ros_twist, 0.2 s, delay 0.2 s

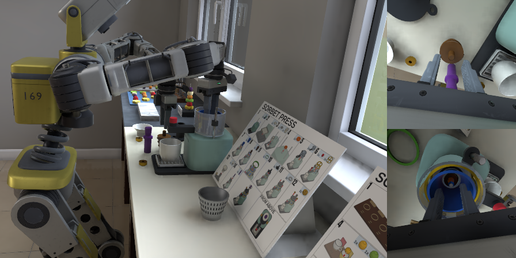R 464 54 195, 0 -1 -100, -77 -64 0, 30. L 332 209 105, 0 0 -100, 18 -98 0, 40. Base. Camera 142 -1063 497, 22 93 -30, 97 -21 8

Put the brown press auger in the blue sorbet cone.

right_twist: {linear: {x: 0.000, y: 0.000, z: 0.000}, angular: {x: 0.00, y: 0.00, z: 0.00}}
right_gripper: {position: 0.030}
left_twist: {linear: {x: 0.000, y: 0.000, z: -0.063}, angular: {x: 0.00, y: 0.00, z: 0.00}}
left_gripper: {position: 0.040}
cmd_vel: {linear: {x: 0.000, y: 0.000}, angular: {z: 0.00}}
